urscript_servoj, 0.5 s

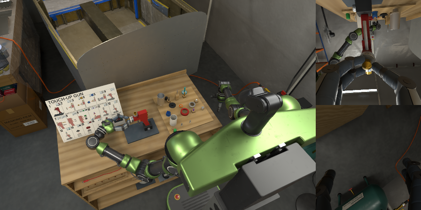R joints 22 38 44 -1 -103 2, 634 -445 704, 28 -15 -95, 88 -37 31, 126, tips 0 -75 146, 12 74 147, -12 74 147. L joints 45 22 87 98 -93 -168, 514 357 1052, -1 -100 0, 99 -1 17, 11, tips 0 14 145, 12 -15 146, -12 -12 146. Torso joints 557. Base. Camera -181 422 2066, 57 -22 -79, -37 -93 -1
servoj([0.3771, 0.6634, 0.7606, -0.0127, -1.8029, 0.0340]) # right
rq_move(0) # right
set_thumb([0.000, -0.075, 0.146]) # right
set_index([0.012, 0.074, 0.147]) # right
set_middle([-0.012, 0.074, 0.147]) # right
servoj([0.7793, 0.3849, 1.5163, 1.7083, -1.6256, -2.9369]) # left
rq_move(233) # left
set_thumb([0.000, 0.014, 0.145]) # left
set_index([0.012, -0.015, 0.146]) # left
set_middle([-0.012, -0.012, 0.146]) # left
set_torso([0.557])
set_base([0.000, 0.000, 0.0000])

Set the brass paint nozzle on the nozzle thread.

servoj([0.3774, 0.6624, 0.7628, -0.0127, -1.8039, 0.0336]) # right
servoj([0.7669, 0.4327, 1.5888, 1.3176, -1.8460, -2.3173]) # left
rq_move(221) # left
set_thumb([0.000, 0.017, 0.144]) # left
set_index([0.012, -0.018, 0.146]) # left
set_middle([-0.012, -0.016, 0.146]) # left
set_base([0.000, 0.000, -0.0004])
